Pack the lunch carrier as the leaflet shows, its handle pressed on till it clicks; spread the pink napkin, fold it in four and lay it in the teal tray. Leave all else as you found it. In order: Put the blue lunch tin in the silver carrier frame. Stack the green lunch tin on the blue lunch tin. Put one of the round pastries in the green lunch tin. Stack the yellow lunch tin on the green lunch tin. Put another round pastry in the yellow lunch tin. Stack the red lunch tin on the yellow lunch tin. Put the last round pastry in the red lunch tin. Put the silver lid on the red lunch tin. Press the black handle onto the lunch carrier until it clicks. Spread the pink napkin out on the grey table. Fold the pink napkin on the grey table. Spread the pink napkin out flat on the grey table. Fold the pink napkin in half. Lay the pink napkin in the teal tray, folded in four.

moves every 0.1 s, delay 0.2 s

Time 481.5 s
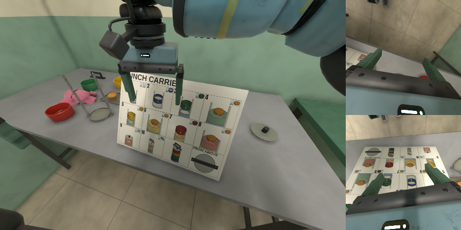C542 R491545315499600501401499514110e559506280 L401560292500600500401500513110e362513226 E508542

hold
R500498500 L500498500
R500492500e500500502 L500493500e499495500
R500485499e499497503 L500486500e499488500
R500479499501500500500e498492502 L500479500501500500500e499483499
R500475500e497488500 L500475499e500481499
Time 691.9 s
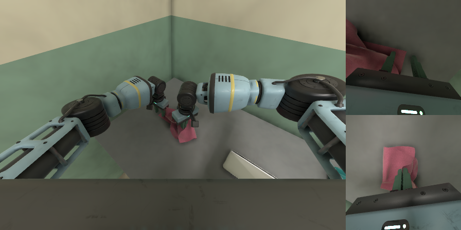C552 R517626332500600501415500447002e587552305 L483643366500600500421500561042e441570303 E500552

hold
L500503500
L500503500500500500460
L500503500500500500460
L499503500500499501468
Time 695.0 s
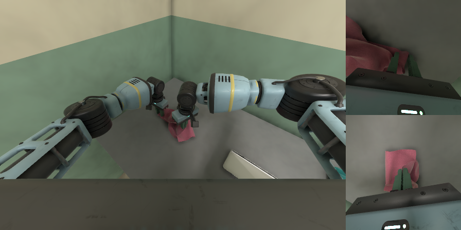C552 R517626332500600501415500447002e587552305 L483644365503600498421504561024e442571303 E500552

L505502495500500500496
hold
L501502499
hold
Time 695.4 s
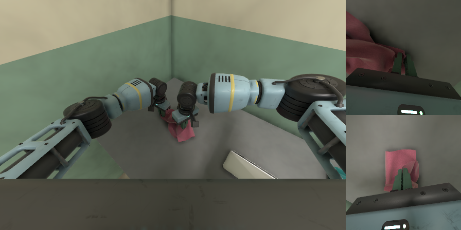C552 R517626332500600501415500447002e587552305 L486644363503600498421504561010e441572303 E500552

L500502499499500500495
L500502499500500500495
L500502500500500500500
hold
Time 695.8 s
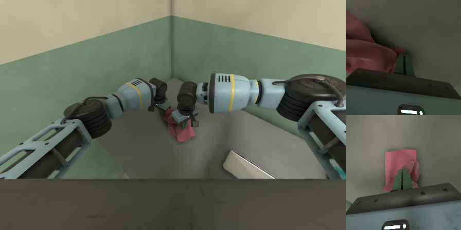C552 R517626332500600501415500447002e587552305 L486644363503600497421504561002e441572303 E500552

hold
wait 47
R501496502501498499500 L499497501501501501500
R502490505502496498500 L498490502502503502500
R504481509503492496500 L496479504504507503500
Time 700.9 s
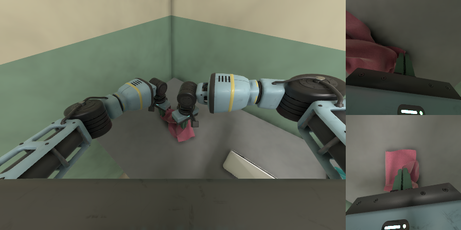C552 R517626332500600501415500447002e587552305 L486644363503600497421504561002e441572303 E500552

R506474512504489495500 L494470506505509504500
R507467516506486494500 L493462508506511505500e486476506
R508465517507485494500e499474500 L493457509507513506500e486472506
R508463518507484493500e499472499 L493454509508514506500e486472504
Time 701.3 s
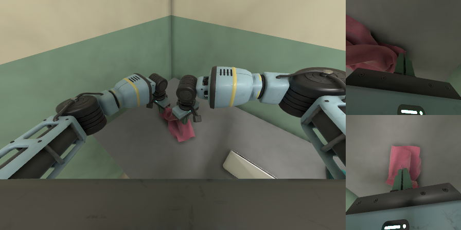C552 R518619335504600505421507439002e586547305 L485636365499600503427497568002e438568304 E500552

R508463518507484493500e499474498 L493454509508514506500
R508463520507484493500 L492454509507514506500
R509465523507485494500 L492455510507514506500
R511465529507485495500 L490454513508513505500
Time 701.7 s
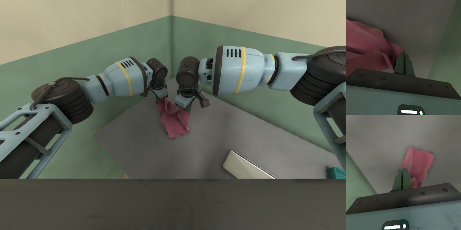C552 R522603343511598517439521424002e586536305 L482617369492599515442483580002e432556306 E500552

R513466533508485496500 L488455516509513505500
R515467538508486497500 L486457519509513504500
R516467542508486498500e506487495 L486457521509513503500e487477497
R517467544508486498500e505488496 L484456522509513502500e487476496
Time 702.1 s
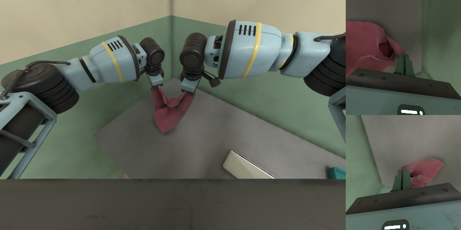C552 R527588354513594530459533415002e588529303 L477597374489595529461469587002e427546306 E500552

R516468543509486498500e504492497 L484456521509513502500
R515468543509487498500e502493497 L484456522509512502500
R515468543508487498500 L485458521509512502500
R514468540508487498500 L486459520509511502500
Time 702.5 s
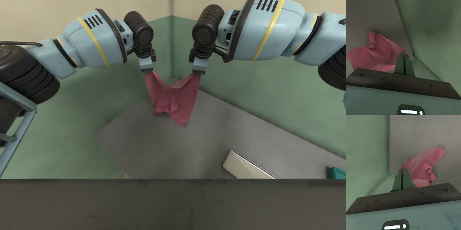C552 R534573373509590543478544413002e590524302 L471578383492590543480456588002e421536305 E500552

R513475534507488498500 L488468516507510502500
R509482525506492499500 L492476512505507501500
R506488516504495499500 L494485508503505501500
R503495508 L497492504
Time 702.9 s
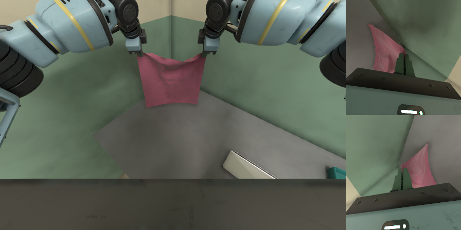C552 R540560389502584554496554416002e588523302 L465561391498584554496446584002e418531303 E500552

L499497501501500500500
hold
hold
hold
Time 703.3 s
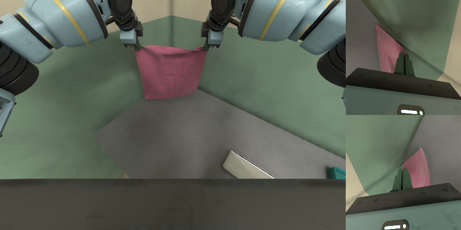C552 R541557394500582557500557418002e588523302 L463557393500582557500443582002e417529303 E500552

hold
hold
hold
hold
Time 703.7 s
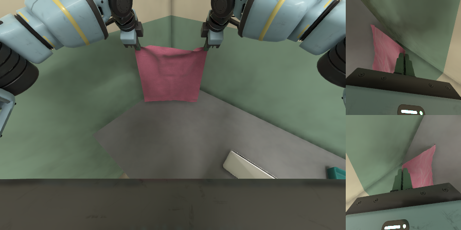C552 R541557394500582557500557418002e588523302 L463557393499582557500443582002e417529303 E500552

hold
hold
hold
hold
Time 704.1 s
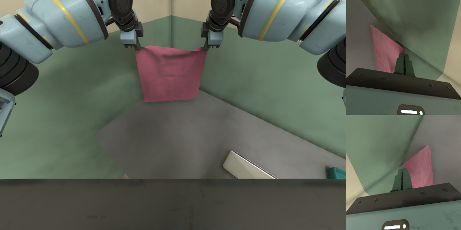C552 R541557394500582557500557418002e588523302 L463557393499582557500443582002e417530303 E500552

hold
hold
R499509495 L500509495
R499518487499499500500 L500519488499501500500
